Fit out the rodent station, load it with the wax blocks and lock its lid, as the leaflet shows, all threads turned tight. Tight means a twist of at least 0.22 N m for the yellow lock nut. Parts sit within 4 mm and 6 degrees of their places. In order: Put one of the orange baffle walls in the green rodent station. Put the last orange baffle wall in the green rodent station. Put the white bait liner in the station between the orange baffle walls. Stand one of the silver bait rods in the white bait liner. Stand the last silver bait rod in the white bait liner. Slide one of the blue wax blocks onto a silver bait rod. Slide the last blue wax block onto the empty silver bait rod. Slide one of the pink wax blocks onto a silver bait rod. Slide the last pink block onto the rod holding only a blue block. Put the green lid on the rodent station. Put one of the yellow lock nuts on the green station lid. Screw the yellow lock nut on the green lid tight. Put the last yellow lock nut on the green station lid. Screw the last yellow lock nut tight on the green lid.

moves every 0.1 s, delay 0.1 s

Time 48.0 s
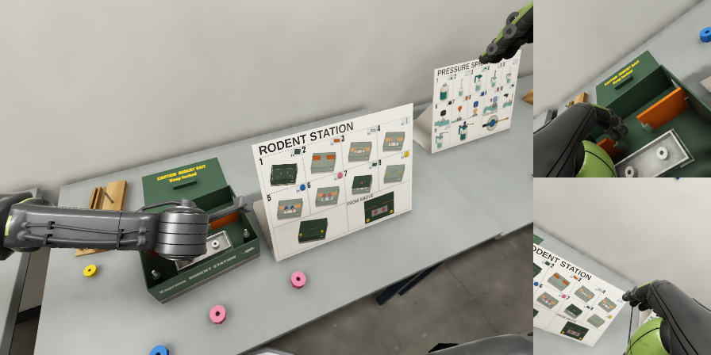C549 R579534323500600499480501598096t515488623i521606624m504606625r487607622l472604602e631531262 L464622319500600498548498412056t515488625i524418626m507418625r490460566l479461559e401560288

L499487498e500493501
L499495499
hold
hold
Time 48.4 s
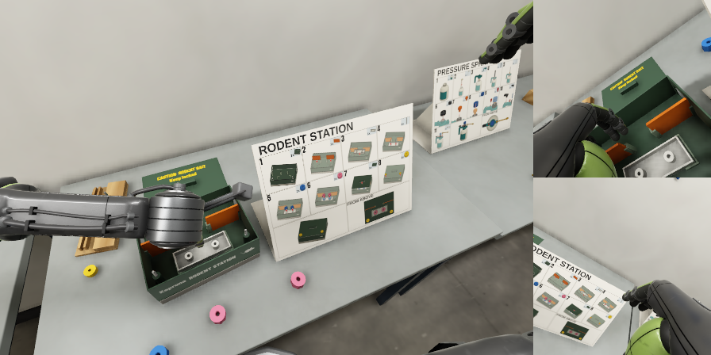C549 R579534323500600499480501598096t515488623i521606624m504606625r487607622l472604602e631531262 L464616319500600498548498412056t515488625i524418626m507418625r490460566l479461559e400557289

hold
Lt500503500i499497500m499505498
Lt500510501i497489501m498518489
Lt500518500i494482499m499532471
Lt500520498i493482497m500531458
Li495488497m502517465
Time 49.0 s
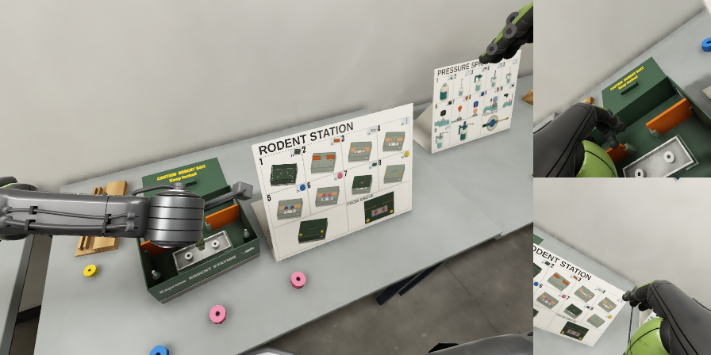C549 R579534323500600499480501598096t515488623i521606624m504606625r487607622l472604602e631531262 L464616319500600498548498412061t515498625i520406626m504439612r490460566l479461559e401557289

Lm501506479
Lm500501491
Lt500501500
hold
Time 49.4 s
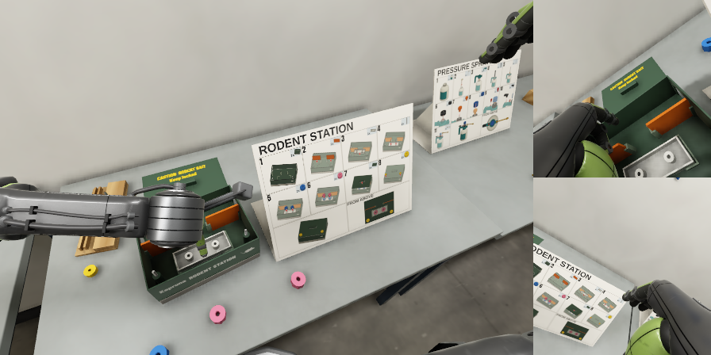C549 R579534323500600499480501598096t515488623i521606624m504606625r487607622l472604602e631531262 L464616319500600498548498412071t515512623i515394623m506456576r490460566l479461559e401557289

hold
hold
hold
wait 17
L491495501t500489501i499519502
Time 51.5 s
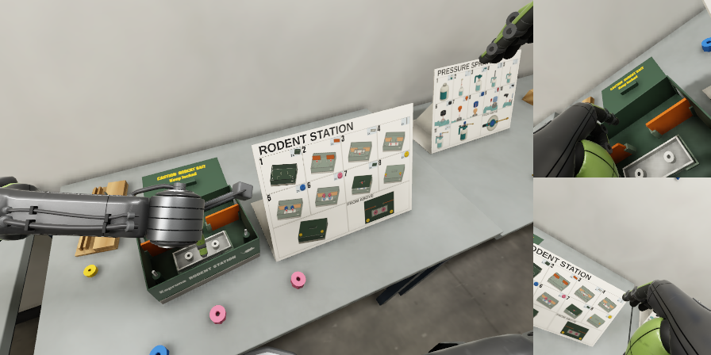C549 R579534323500600499480501598096t515488623i521606624m504606625r487607622l472604602e631531262 L464616319500600498548498412072t515512623i515394623m506456574r490460566l479461559e401557289

L480491504500501500500
L468487509500503500500t500486501i500515501
L458486512501505500500t500488500i500511500
L452488514501506500500t500488500i500512500e463484462
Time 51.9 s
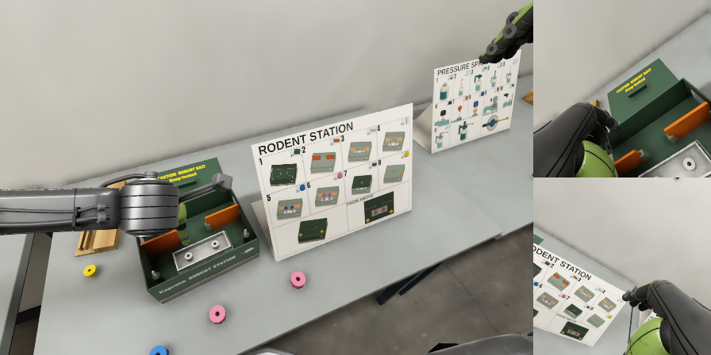C549 R579534323500600499480501598096t515488623i521606624m504606625r487607622l472604602e631531262 L454612322500600498546498411049t515498625i515413625m506456574r490460566l479461559e393554284

L449492515500506500500t500488500i500511500
L449497516500506500500t500489500i500512500
L449502517501507500500t500490500i500512500
L450507517501507500500t500491500i500506500
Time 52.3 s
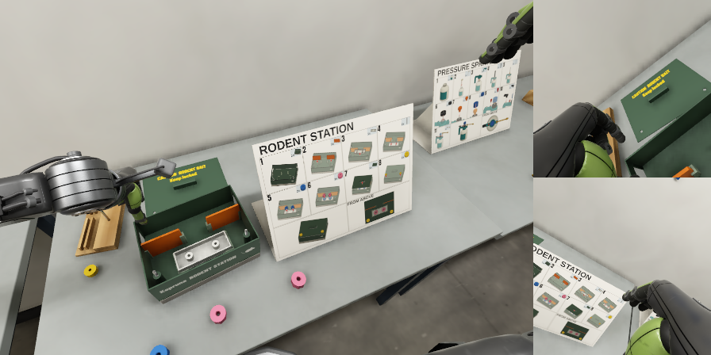C549 R579534323500600499480501598096t515488623i521606624m504606625r487607622l472604602e631531262 L433610330500600499537499407027t515484625i515428626m506456574r490460566l479461559e380549267

L450510517500507501500t500490500i500505500
L451514517500507501500t500500499i500504499e490500478
L453518516501506500500t500495499i501510498m500500499r500500499l500500499e493501483
L456520515501505500500t500499500i500502500m500500501r500500501l501500500
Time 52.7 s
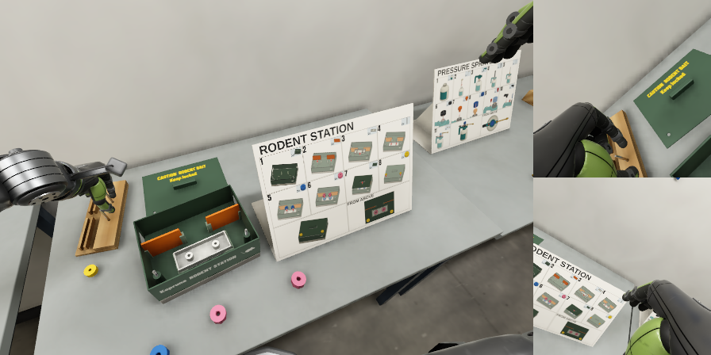C549 R579533323500600499480501598096t515488623i521606624m504606625r487607622l472604602e631531262 L412615337500600499527499404016t515476624i515435625m506456574r490460566l479461559e374550255

L461520513501505500500t501491499i501506499m500500499r500500499l500500499
L471518510501504500500t500497501i499496501m500500501r500500501l500500501
L482515506
L492508502
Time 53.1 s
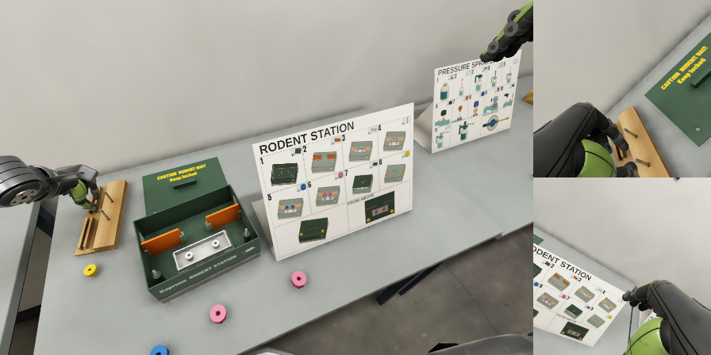C549 R579533323500600499480501598096t515488623i521606624m504606625r487607622l472604602e631531262 L398623343500600500521500402009t515471624i516438625m506456574r490460566l479461559e373551252

hold
hold
Li500499500
hold
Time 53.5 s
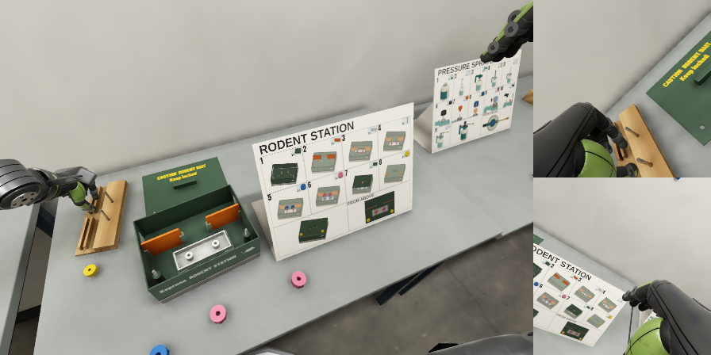C549 R579533323500600499480501598096t515488623i521606624m504606625r487607622l472604602e631531262 L397625343500600500521500402011t515472625i515436626m506456575r490460566l478461560e373552252

hold
hold
L501499499
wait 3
L500505499
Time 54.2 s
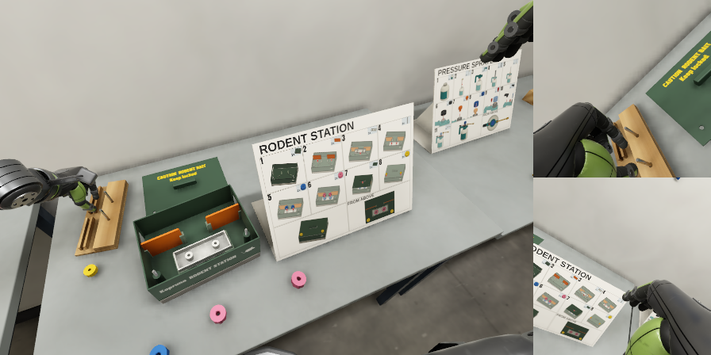C549 R579533323500600499480501598096t515488623i521606624m504606625r487607622l472604602e631531262 L397625343500600500521500402011t515472625i515436625m506456575r490460566l478461560e373552252

L499512498
L499519498
L499521498500501500500
L499518499
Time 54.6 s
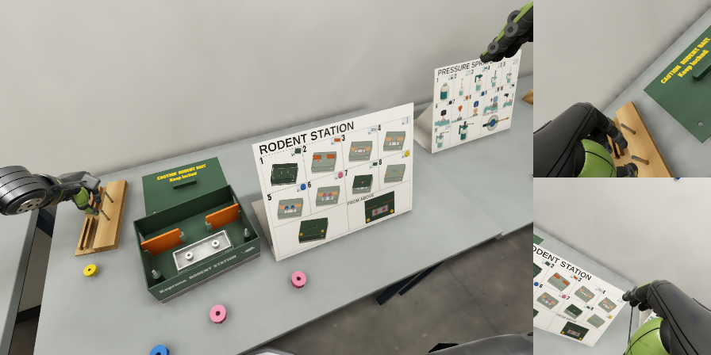C549 R579533323500600499480501598096t515488623i521606624m504606625r487607622l472604602e631531262 L397630343500600500521500402011t515472625i515436625m506456575r490460566l478461560e373554253

L500513499
L500507499
hold
hold
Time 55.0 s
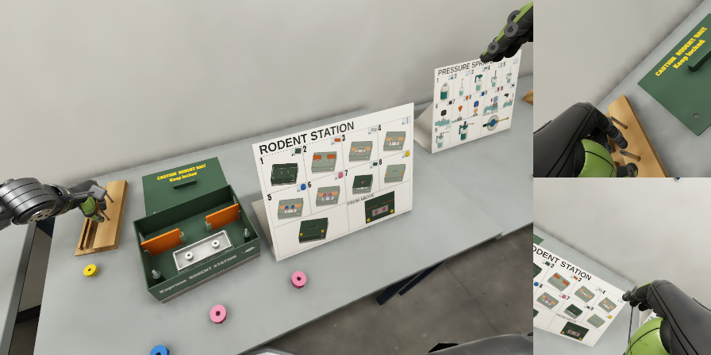C549 R579533323500600499480501598096t515488623i521606624m504606625r487607622l472604602e631531262 L396636343500600500521500402011t515472625i515436625m506456575r490460566l478461560e374557254

hold
Lt500493499i501505500
hold
Li500505500
Lt500496500i500505500
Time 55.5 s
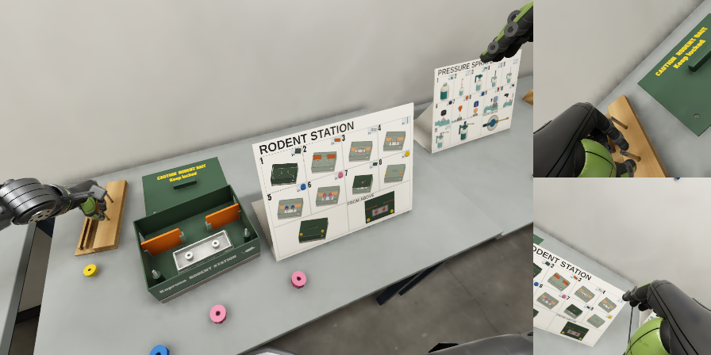C549 R579533323500600499480501598096t515488623i521606624m504606625r487607622l472604602e631531262 L396636343500600500521500402003t515466624i516440626m506456575r490460566l478461560e374557254

Lt500497500i500505500
Lt500497500i501506500
Lt500496500i501506500
Lt500499500i501503499
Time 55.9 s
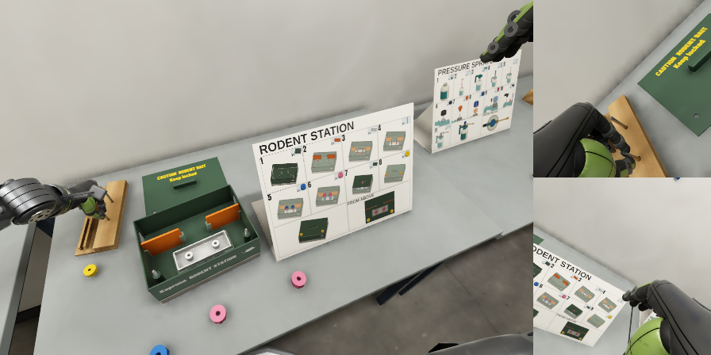C549 R579533323500600499480501598096t515488623i521606624m504606625r487607622l472604602e631531262 L396636343500600500521500402000t515463624i516444626m506456575r490460566l478461560e374557254

L500499499t501495498i501506497m500500497r500499498l500500498
Lt501494498r500500497l501500497
Lt501492498i501507498m500500497r500500497
Lt500493498m500500497r500500497l501499497
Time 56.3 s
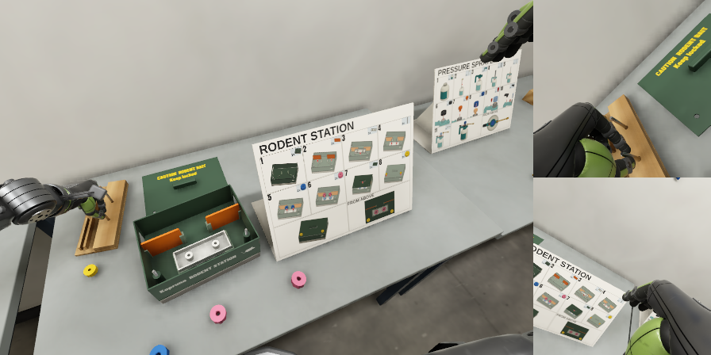C549 R579533323500600499480501598096t515488623i521606624m504606625r487607622l472604602e631531262 L396636343500600500521500402000t516463624i517446625m506456572r490460564l479461558e374557254

L500497499m500500497r500500497
L500495499t500495499i500506499m500500497
L500490499r500499498l500499499e499493499
L500483499i501506498e499490500
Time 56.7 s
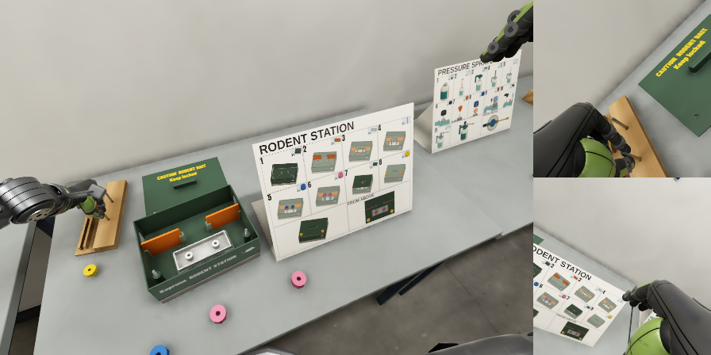C549 R579533323500600499480501598096t515488623i521606624m504606625r487607622l472604602e631531262 L396635343500600500520500402000t515463625i516445626m506456568r490460561l479460555e374557254

L500483499
L500491499
L500497499
hold
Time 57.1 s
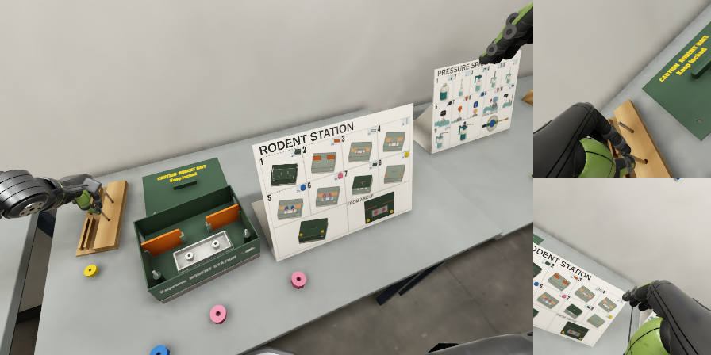C549 R579534323500600499480501598096t515488623i521606624m504606625r487607622l472604602e631531262 L396630343500600500521500402000t515463625i517446626m506456568r490459560l479459554e373554253

hold
L506490498500501500500
L514480496500503500500
L523468494500507500500
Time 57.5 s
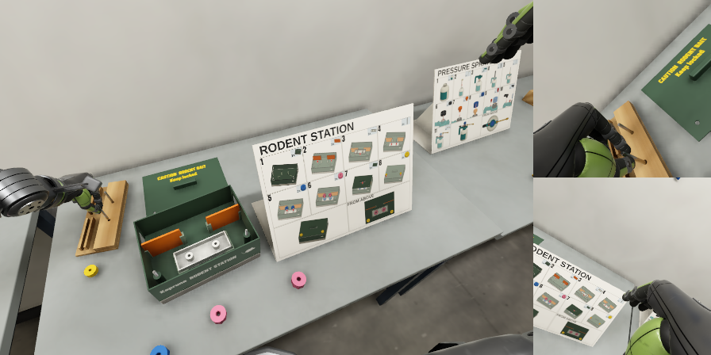C549 R579534323500600499480501598096t515488623i521606624m504606625r487607622l472604602e631531262 L398628343500600500519500402000t515463625i517446626m506456568r490459560l479459554e373554253

L529460492500511500500
L534456491500514500500
L537458489500516500500
L541462486500518500500t502494498
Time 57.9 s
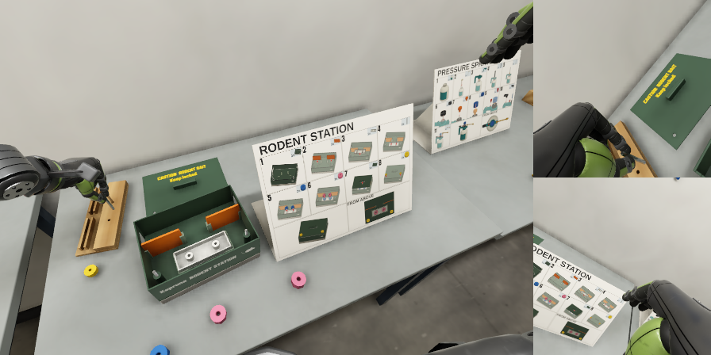C549 R579534323500600499480501598096t515488623i521606624m504606625r487607622l472604602e631531262 L411611340500600500502500400000t515463625i517446626m506456568r490459560l479459554e372549251

L543469482499518500500t502493498e501487502
L547480478499519500500i501507498m500500499e502488505
L548491474499519500500l500500499
L549501471500518500500r499499499
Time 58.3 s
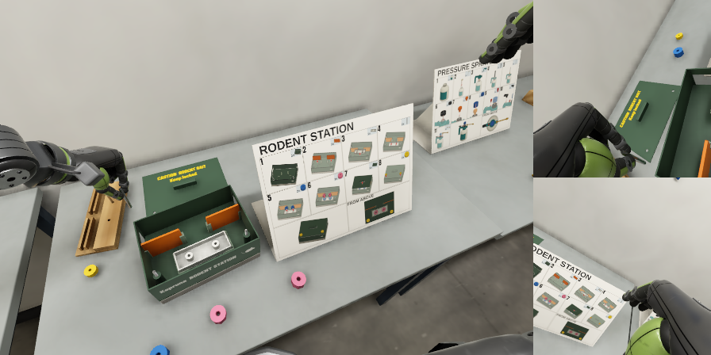C549 R579534323500600499480501598096t515488623i521606624m504606625r487607622l472604602e631531262 L430600332499600500475500403000t516462625i516445626m506456567r490459560l479459554e372543251

L547509471500517499500m500500499
L544516471500516499500
L540518473500513499500
L530517479500509500500
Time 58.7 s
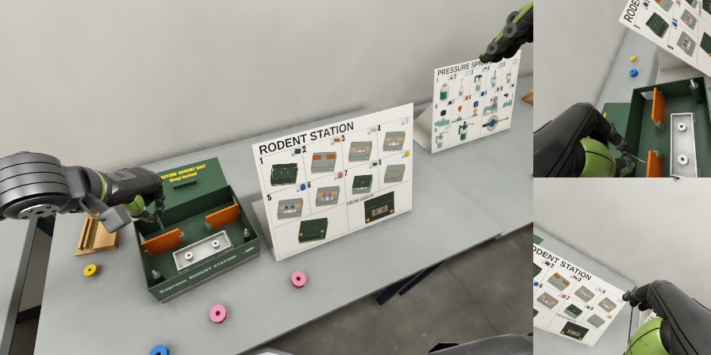C549 R579533323500600499480501598096t515488623i521606624m504606625r487607622l472604602e631531262 L450605319500600500452500412000t516462625i516446626m506456566r490458559l478459554e374545256

L519513486500506500500
L509507493
L502502497
hold
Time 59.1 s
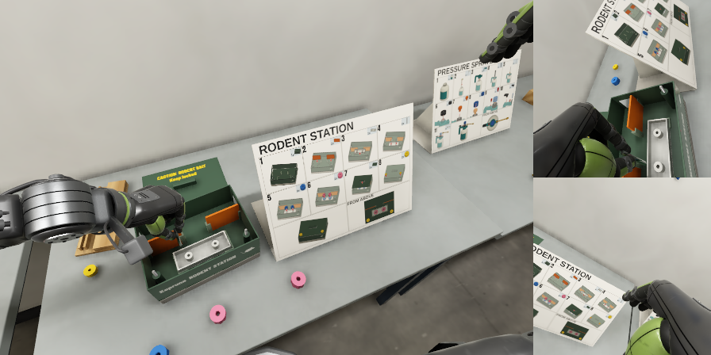C549 R579533323500600499480501598096t515488623i521606624m504606625r487607622l472604602e631531262 L457610315500600500446500416000t516462625i516446626m506456566r490458559l478459554e376549260

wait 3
L499499499
hold
L499499499
hold
L499499499
L499500499
L499506499501500499500
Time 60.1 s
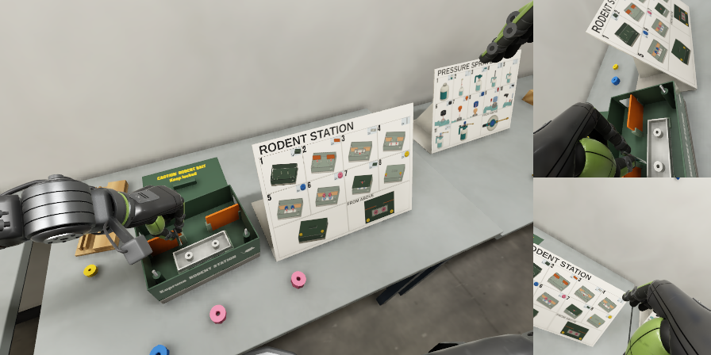C549 R579533323500600499480501598096t515488623i521606624m504606625r487607622l472604602e631531262 L457610315500600500446500416000t516462625i516446626m506456566r490458559l478459554e376549260

L499514499501500498500
L498522500502500498500e499511497
L498526500503500497500e498513495
L498522500
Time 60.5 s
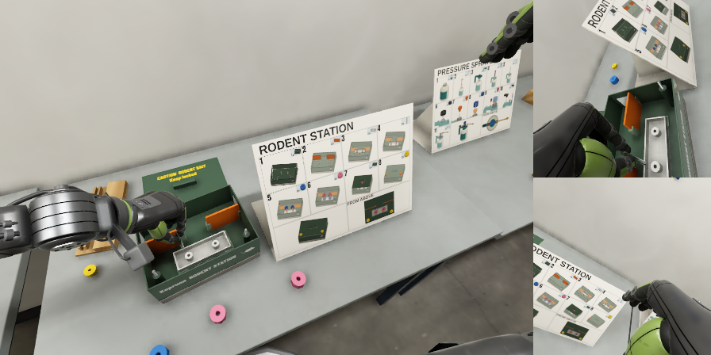C549 R579534323500600499480501598096t515488623i521606624m504606625r487607622l472604602e631531262 L457616315502600502446502416000t516462625i516446626m506456566r490458559l478459554e376552259

L498516499502500498500
L500507499
hold
L500499499
